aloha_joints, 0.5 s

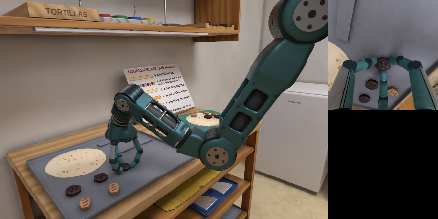R joints -24 21 106 -23 -92 -150, 500 140 19, 0 0 -100, -97 24 0, 35, tips 0 -26 152, 22 13 152, -22 13 152. Torso joints 657. Base. Camera 13 546 384, 59 -76 -28, -79 -61 -3
[-0.421, 0.359, 1.842, -0.408, -1.611, -2.623, 0.23, 0.000, -0.026, 0.152, 0.022, 0.013, 0.152, -0.022, 0.013, 0.152, 0.657, 0.000, 0.000, 0.000]

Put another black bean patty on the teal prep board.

[-0.347, 0.434, 1.961, -0.427, -1.795, -2.689, 0.13, 0.000, -0.019, 0.149, 0.012, 0.007, 0.148, -0.012, 0.008, 0.148, 0.657, 0.000, 0.000, 0.000]
